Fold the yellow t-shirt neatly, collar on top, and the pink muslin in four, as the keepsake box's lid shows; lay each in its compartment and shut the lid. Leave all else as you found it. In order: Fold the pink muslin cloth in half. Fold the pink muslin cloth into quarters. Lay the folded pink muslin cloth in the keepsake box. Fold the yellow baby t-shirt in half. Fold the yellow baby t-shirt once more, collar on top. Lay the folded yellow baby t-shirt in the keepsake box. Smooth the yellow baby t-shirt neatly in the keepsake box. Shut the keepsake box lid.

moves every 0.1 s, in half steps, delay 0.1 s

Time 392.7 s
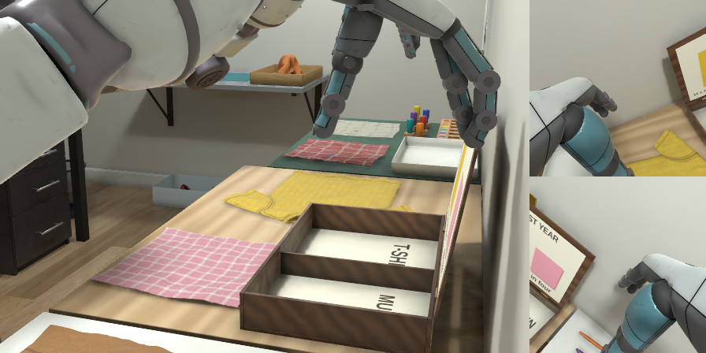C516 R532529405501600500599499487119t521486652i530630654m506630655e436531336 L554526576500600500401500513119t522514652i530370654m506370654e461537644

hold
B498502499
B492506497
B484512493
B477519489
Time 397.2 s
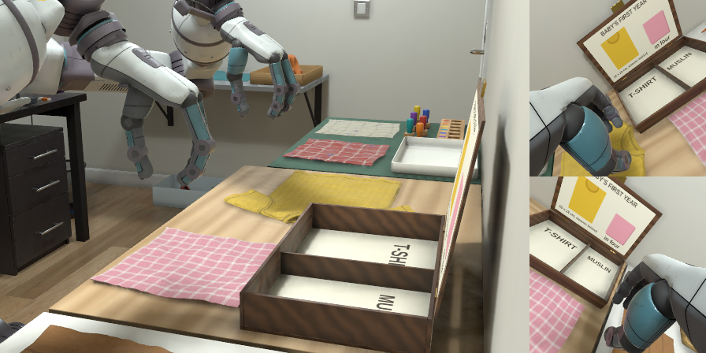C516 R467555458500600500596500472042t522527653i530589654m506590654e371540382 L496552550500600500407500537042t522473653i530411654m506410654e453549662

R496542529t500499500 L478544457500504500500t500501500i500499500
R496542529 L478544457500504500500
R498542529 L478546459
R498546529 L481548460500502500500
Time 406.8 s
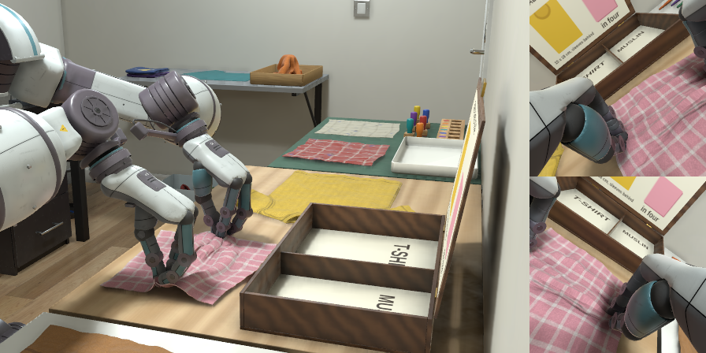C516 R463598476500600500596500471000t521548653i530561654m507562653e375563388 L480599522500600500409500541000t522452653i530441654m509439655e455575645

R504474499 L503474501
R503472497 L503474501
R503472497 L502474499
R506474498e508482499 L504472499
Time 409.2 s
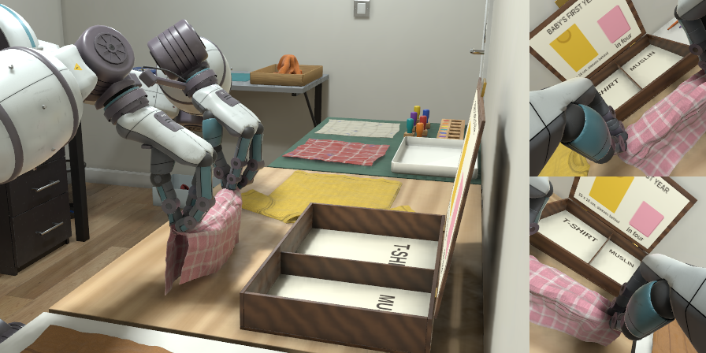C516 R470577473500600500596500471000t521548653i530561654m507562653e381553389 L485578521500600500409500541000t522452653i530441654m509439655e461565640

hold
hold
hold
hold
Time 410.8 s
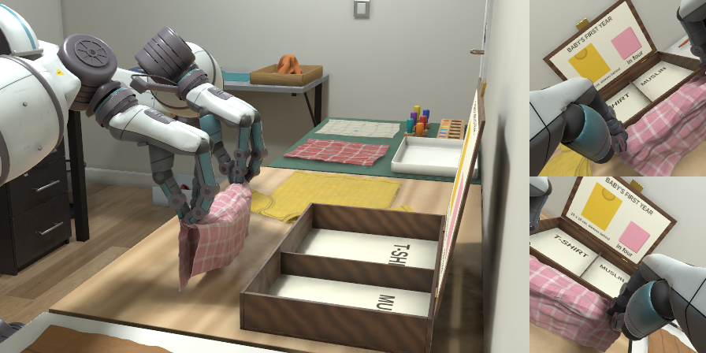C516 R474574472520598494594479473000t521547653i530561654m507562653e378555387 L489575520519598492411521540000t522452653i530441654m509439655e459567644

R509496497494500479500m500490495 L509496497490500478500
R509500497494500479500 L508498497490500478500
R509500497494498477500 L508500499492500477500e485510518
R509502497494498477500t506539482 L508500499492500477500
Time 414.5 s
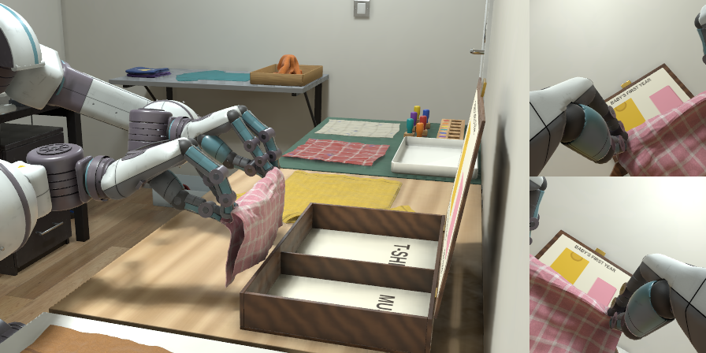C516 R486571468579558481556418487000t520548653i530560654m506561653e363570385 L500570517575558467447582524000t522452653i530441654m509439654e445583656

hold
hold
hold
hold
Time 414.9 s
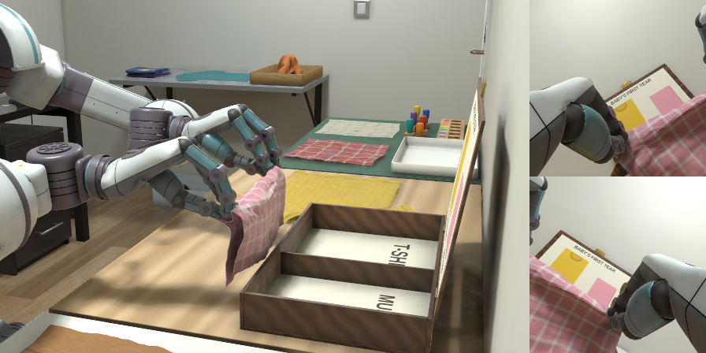C516 R486571468579558481556418487000t520548653i530560654m506561653e363570385 L500570517575558467447582524000t522452653i530441654m509439654e445583656

hold
hold
hold
hold
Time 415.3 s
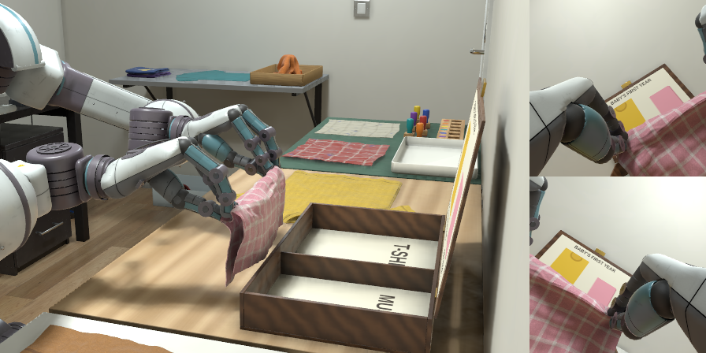C516 R486571468579558481556418487000t520548653i530560654m506561653e363570385 L500570517575558467447582524000t522452653i530441654m509439654e445583656

hold
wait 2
R500504500 L498504501
R498508501 L496508501
R494512500 L494514502
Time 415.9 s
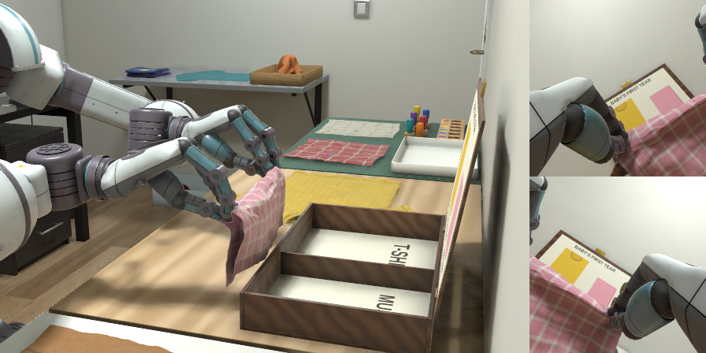C516 R486572468579558481556418487000t520548653i530560654m506561653e363570385 L500570517575558467447582524000t522452653i530441654m509439654e445583656

R492514501 L494516502
R492516503 L492518503
R491518503 L491520503
R489518504e493504498 L489520504
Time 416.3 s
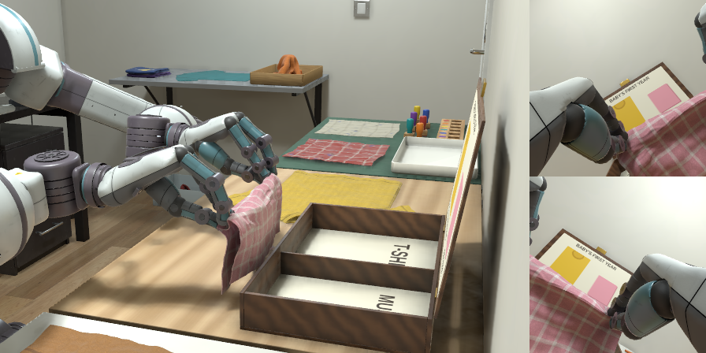C516 R484575469579558481556418487000t520548653i530560654m506561653e362572385 L498574517575558467447582524000t522452653i530441654m509439654e443585656

R488518502e493502498 L489518504
R488516502 L489518504
R488516502 L488520502e493504505
R487514505 L486518503e493504505
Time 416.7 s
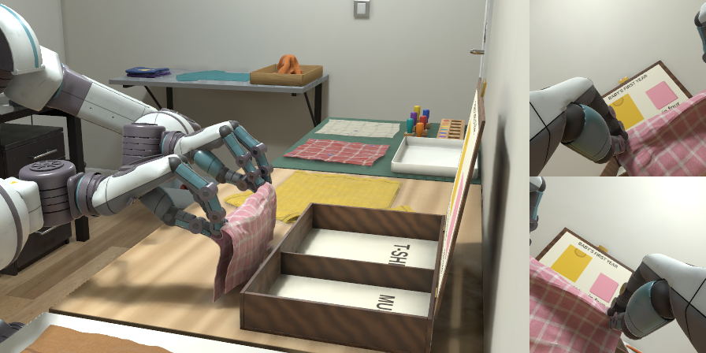C516 R482578469580557481556418487000t520548653i530560654m506561653e361573385 L496578518574558467447582524000t522452653i530441654m509439654e441587657

R487516505 L484516504e491506505
R484516504 L485516506e489508506
R484514504 L485514506e489508506
R483514506 L484516504e491508505
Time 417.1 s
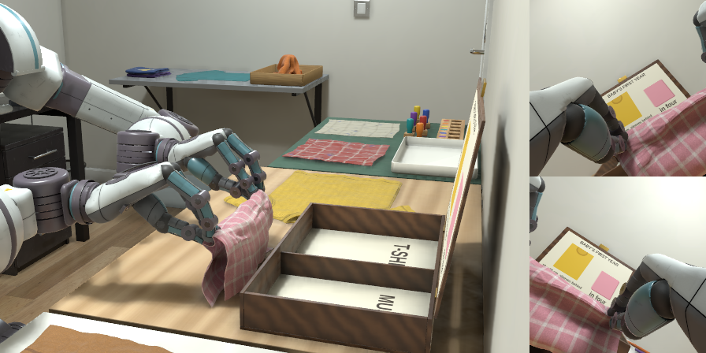C516 R478582470580557481556418487000t520548653i530560654m506561653e358575385 L493581519575558467447582524000t522452653i530441654m509439654e439588659

R483512506 L484516504e491508505
R482512504 L483516506e489508506
R484514504 L483516506e489506506
R484514504 L482516504e491506505
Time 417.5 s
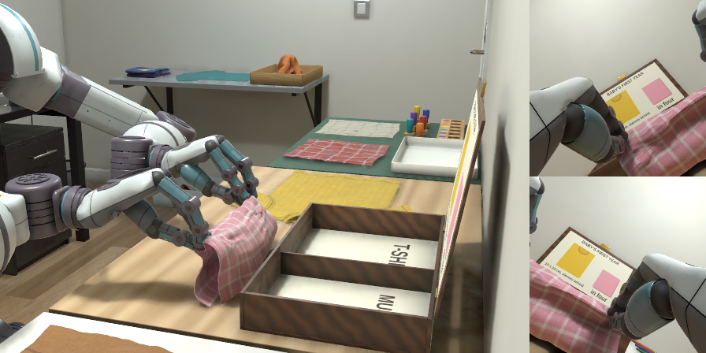C516 R475585472580558481556418487000t520548653i530560654m506561653e357576386 L489585520575558467447582524000t522452653i530441654m509439654e437590660

R484514504 L484514504
R482516504 L485516506
R483514506 L485516506
R485514506 L485516506
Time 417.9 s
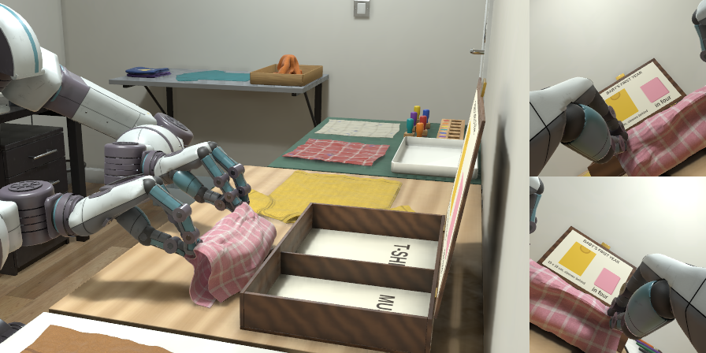C516 R472587472579558481556418487000t520548653i530560654m506561653e355578386 L486588521575558467447582524000t522452653i530441654m509439654e435591661

R485514506 L485516506
R484514504 L485516506
R484514504 L484516504
R484514504 L484516504
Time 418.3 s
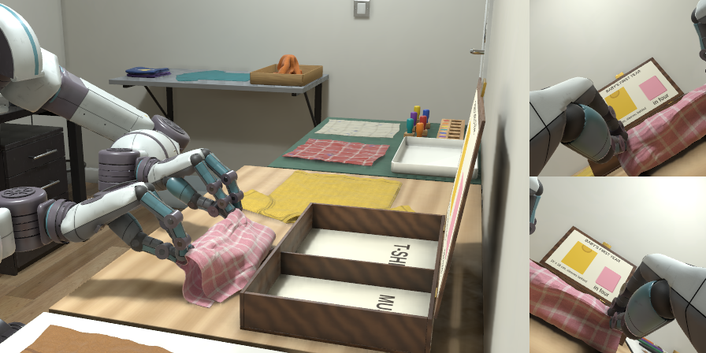C516 R468590473580558481556418487000t520548653i530560654m506561653e353580386 L483591522575558467447582523000t522452653i530441654m509439654e432593663

R485516506e494504500 L484516504
R485516506e496504500 L485516506
R485514506e494506500 L485514506e494502507
R485514506e492508501 L483516506e493502505
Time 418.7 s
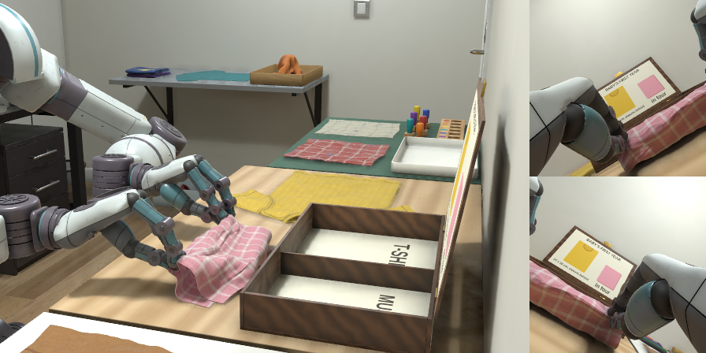C516 R465594475579558481556418487000t520548653i530560654m506561653e351581386 L479595523575558467447582524000t522452653i530441654m509439654e430595664

R485514506e492506501 L484514504
R484514504 L484516504
R486512503 L489514504
R491510503 L491512503
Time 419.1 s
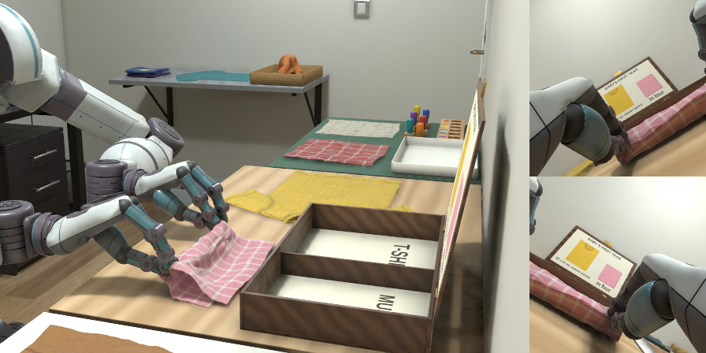C516 R462596475580557481556418487000t520548653i530560654m506561653e349583386 L476598524575558467447582523000t522452653i530441654m509439654e428596665

R492508503 L492508503
hold
hold
hold
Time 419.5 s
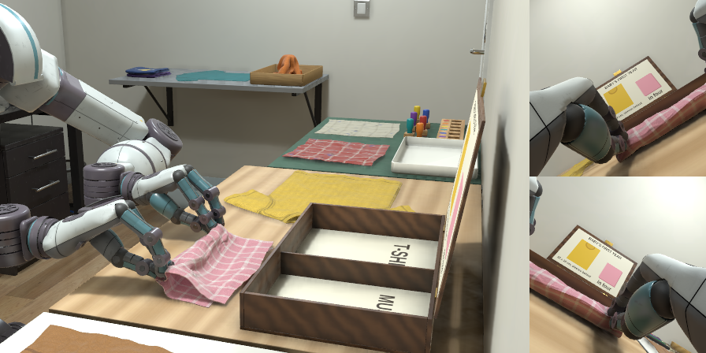C516 R461597476579558481556418487000t520548653i530560654m506561653e349583387 L475599524575558467447582523000t522452653i530441654m509439654e428596665

Rt506535484i498479490m500492495 Lt503468485i498520490m498511493
Rt503518493i499495497m500502499 Lt501484493i499504497m497500497
R500500500t502497499i500513501m500514501 Lt499504499i500487500m497487500
Rt502489500i500519501m501516501 Lt499512501i501482502m498485500
Rt503486501i500522501m500516501 Lt500515502i500483502m499482501
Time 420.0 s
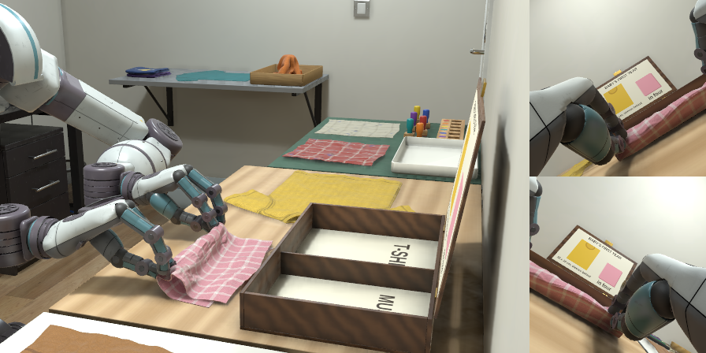C516 R461597476580557481556418487004t521546652i530570655m506572654e349583387 L475599524575558467447582523003t521454652i530431654m506429654e428596665

Ri500512500m500508501 Lt500510502i500490501m499491501
Rt500496500i500503499m500503500 Lt500503500
Ri500497499m500499500 Lm500501500
Rt499501500
hold
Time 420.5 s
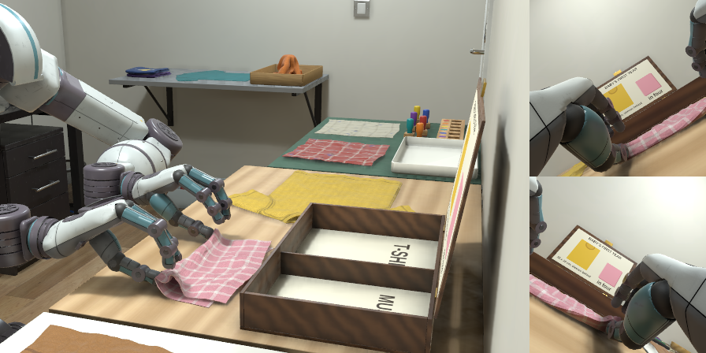C516 R461597476580557481556418487023t522536653i530580654m506579654e349583387 L475599524575558467447582523022t521463653i530421655m506420654e428596665

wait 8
R492494503t500496500i500504500m500504500 L492496503t500504500i500497499m500497500
R484488504 L485488506i500496499m500496500
R479484506 L479482508
R481484505 L477480508
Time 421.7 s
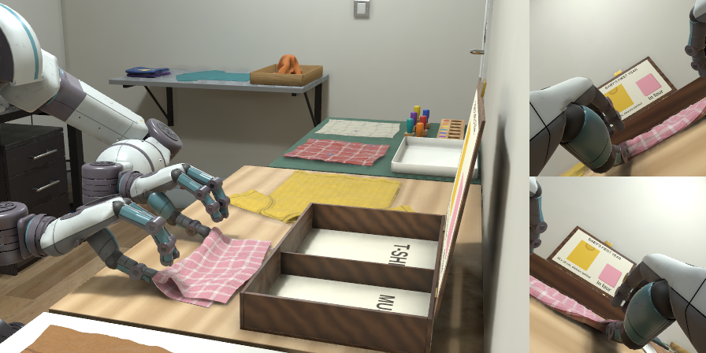C516 R459596476580557481556418487029t521533653i530583654m506582654e348583386 L473597525575558467447582523028t521466653i530418654m506418654e427596666

R488490502 L485486506
L494492502501502502500
hold
R500500500499500498500
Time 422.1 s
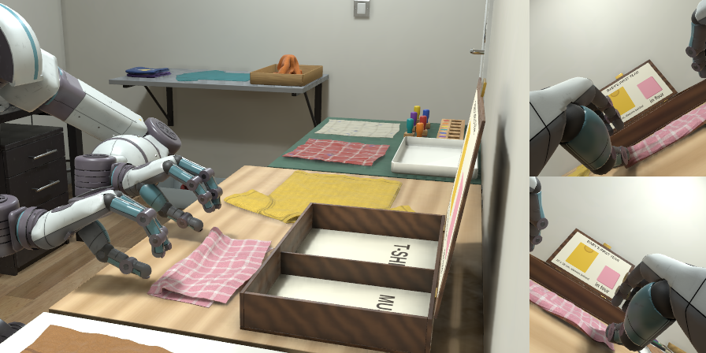C516 R456594477580557481556418487030t521533653i530583654m506583654e348583386 L471594526574559466447581524030t521467653i530417654m506417654e427595667

L500500500
hold
R500500500501500502500 L503498501
R508498499501496504500 L508498499501502502500e510486503
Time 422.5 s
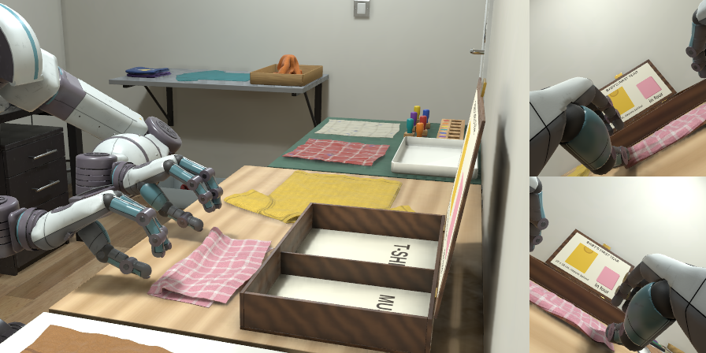C516 R456594477580557481555418487030t521533653i530583654m506583654e347583386 L471594526574559466447581524030t521467653i530417654m506417654e427595667

R515494499501494508500 L515494499504504505500
R522490496500490513500e507464485 L521492499506506511500
R525486497501488515500e506454481 L523486498507508514500
R528484496502486518500 L525484499508510516500
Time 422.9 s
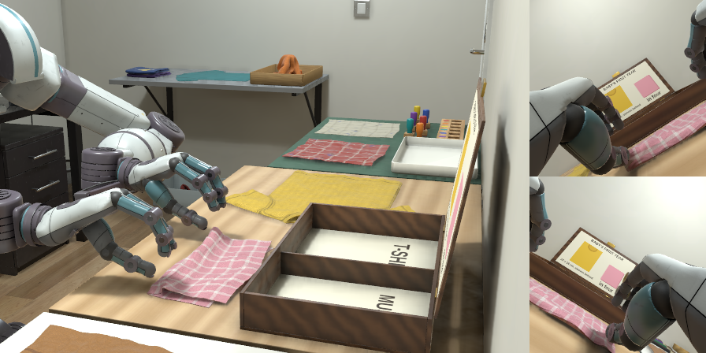C516 R459593477577561484560421489030t521533653i530583654m506583654e348579385 L473594526571562466444578527030t521467653i530417654m506417654e429591668

R531482497503484520500 L527482499508512516500
R530484500504482522500 L528484500511512517500
R529484502504482522500 L528484500511510517500
R525486504503482520500 L527484499509510518500
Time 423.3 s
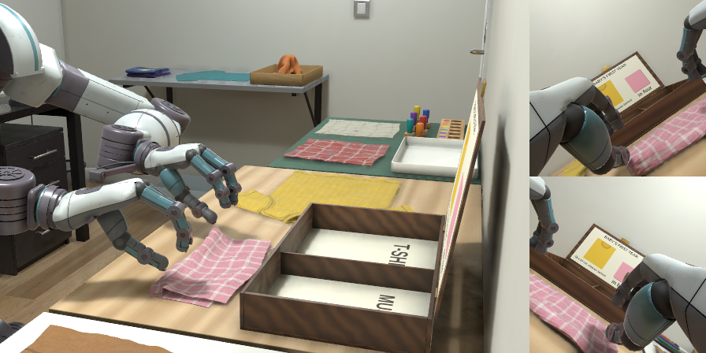C516 R466590477568573494573432496030t521533653i530583654m506583654e350567380 L479591526559573466438568538030t521467653i530417654m506417654e435579671

R519488506503482520500 L525488499509512518500
R514490508501482519500 L523490500510514516500
R509490512498480518500 L524492502511516513500
R507494514497478516500 L522494501510518511500
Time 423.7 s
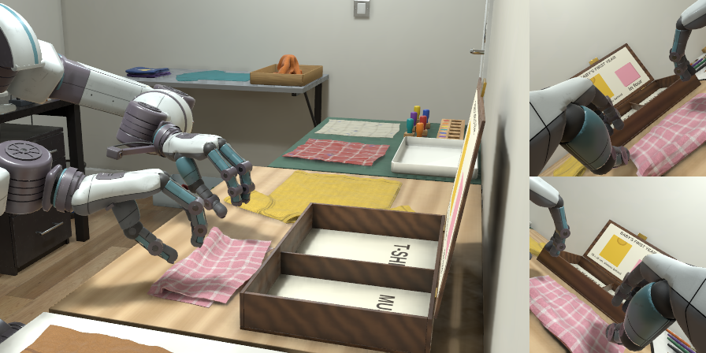C516 R469588478559581502581441504030t521533653i530583654m506583654e351561379 L483589525548581467434559547030t521467653i530417654m506417654e437572672

R507494514497478514500e511460494 L522494502512520509500
R506496517494476513500 L520494501512522509500e507450514
R505494519494476513500 L520494501512522509500
R506496521494478513500 L520494503510520509500
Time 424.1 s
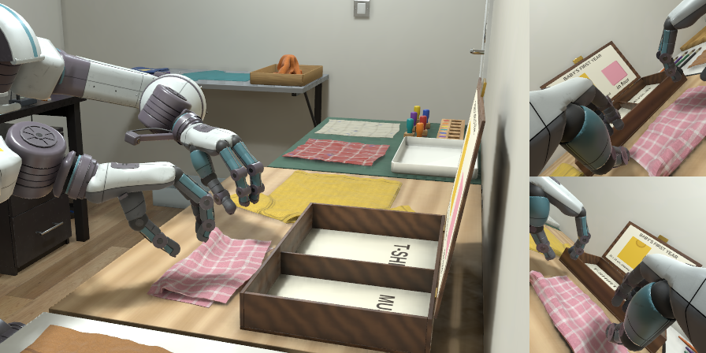C516 R470588482549587508585451519030t521533653i530583654m506583654e354553378 L487588525538587468438549561030t521467653i530417654m506417654e439563674

R506494521494478513500 L518496502510522509500
R506496523494476513500 L520496501512522509500
R505496524496476512500 L520496501512522509500
R505498526495478515500 L518496502512520509500
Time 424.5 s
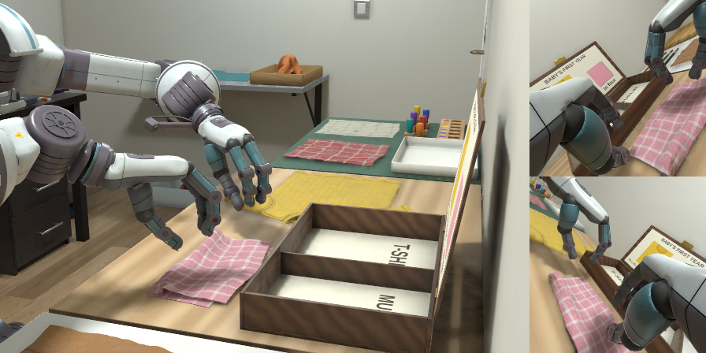C516 R471587487539591511584460536030t521533653i530583654m506583654e358547378 L491588526528591471446540574030t521467653i530417654m506417654e441555675

R506496528495478515500 L515496501512520509500
R507494530494476513500e540460511 L515496501512522509500
R506496528496476512500e539460513 L515498501512522509500
R506498528494478513500 L515498499512520509500
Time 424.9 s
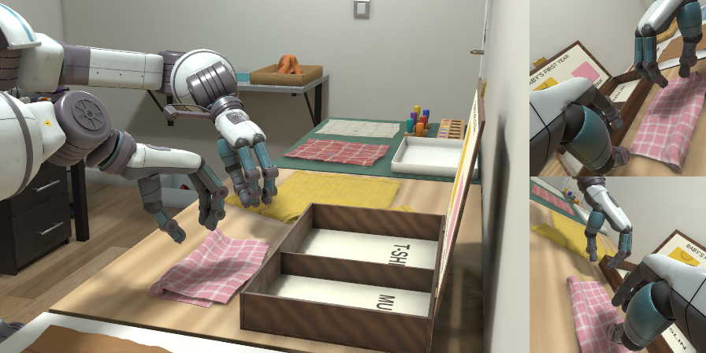C516 R471586493527595512580471553030t521533653i530583654m506583654e368538381 L494587526518595476458530586030t521467653i530417654m506417654e445547673

R507498530494478513500 L513498500512520509500
R507498531494478513500 L513498500512520509500
R509498531495478515500 L512498498512522509500e523486475
R509500531494478513500 L509500497512522509500e524486472
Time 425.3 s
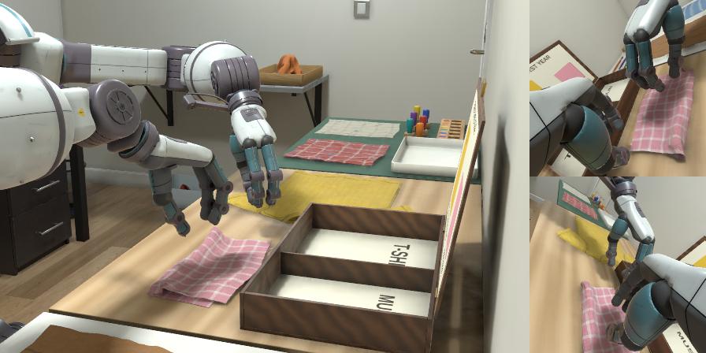C516 R472586499516598512572480566030t521533653i530583654m506583654e378532385 L496587526509598482470520593030t521467653i530417654m506417654e449545668

R508500533495476510500 L509500497511522507500
R507502536495478508500 L507502495510524503500
R509502535493478505500 L507500495507524502500
R509504537494478502500 L504504494507524502500
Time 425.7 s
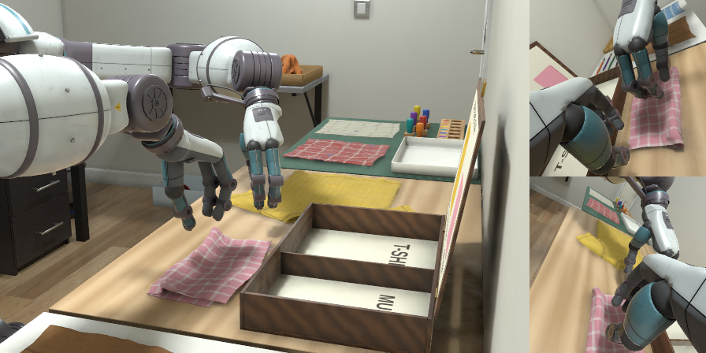C516 R473586505508599510563487577030t521533653i530583654m506583654e385530389 L498587526503599488484513598030t521467653i530417654m506417654e452544664

R507506538495478504500e545496530 L504508494508526499500
R508508540495480504500e549494535 L504510492508526499500
R509510541495480504500 L504510492506526500500
R508512544495478504500 L503512490507526502500
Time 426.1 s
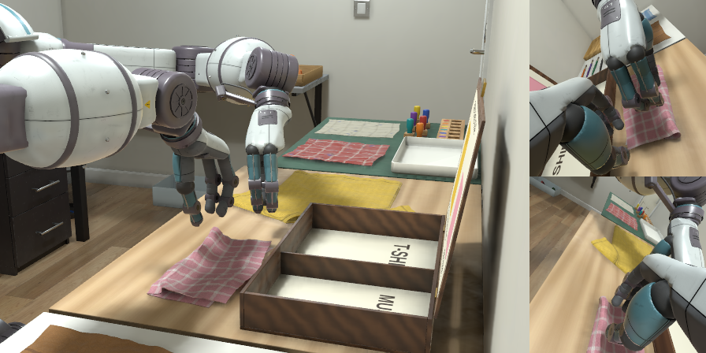C516 R475588514504600506549493587030t521533653i530583654m506583654e397530397 L499589525501600493505507600030t521467653i530417654m506417654e457545656

R510512545494478502500 L503512490509524501500e521498465
R511512541494480502500 L500512489508522499500e520494467
R509510537494484502500 L499510492506520500500
R507508530496486501500 L500510494504518500500
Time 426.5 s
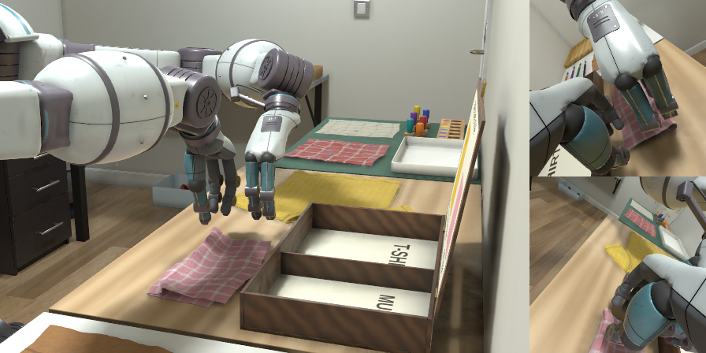C516 R477590522501600503537497593030t521533653i530583654m506583654e405531403 L499591523500600497520503598030t521467653i530417654m506417654e460545651

R505506524498490501500 L500506496504514499500
R502504512498494501500
hold
hold
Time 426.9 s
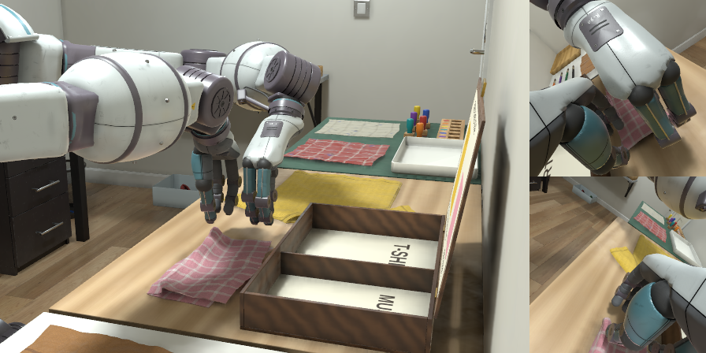C516 R478591527500600500529500596030t521533653i530583654m506583654e410532408 L499592522501600500530500595030t521467653i530417654m506417654e462546647

R500500500
hold
R501506502 L500504500
R503510501e500498500 L500510500
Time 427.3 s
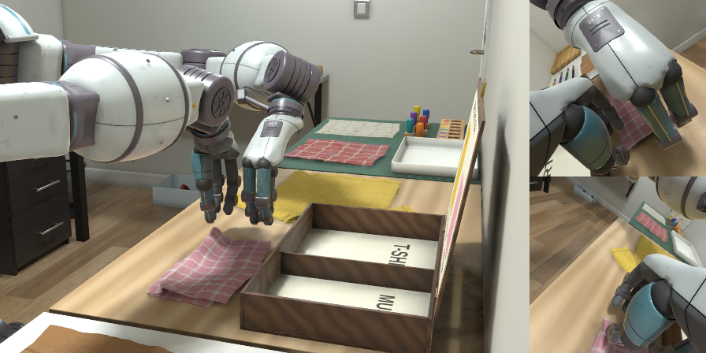C516 R478592527500600500529500596030t521533653i530583654m506583654e410533408 L499592522501600500530500596030t521467653i530417654m506417654e462546647

R503516503 L500516500501500502500
R505518502500502500500 L500520500
R503522503 L498522501
R505522502 L501524502
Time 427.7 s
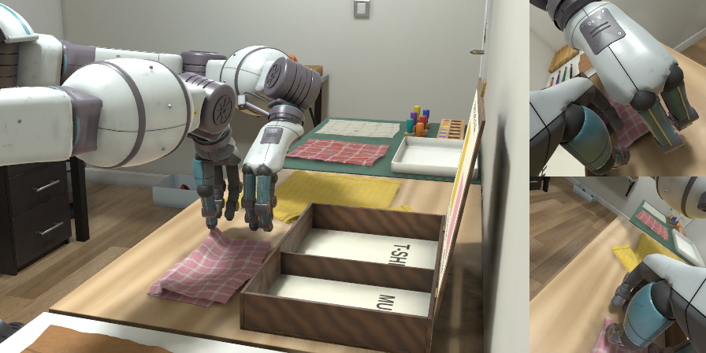C516 R479595528500600500530500595030t521533653i530583654m506583654e411534409 L498596522500600500530500596030t521467653i530417654m506417654e462548647

R506522504 L501522502
R504520505 L499520503
R503516503 L498516501
R501512504 L500512500
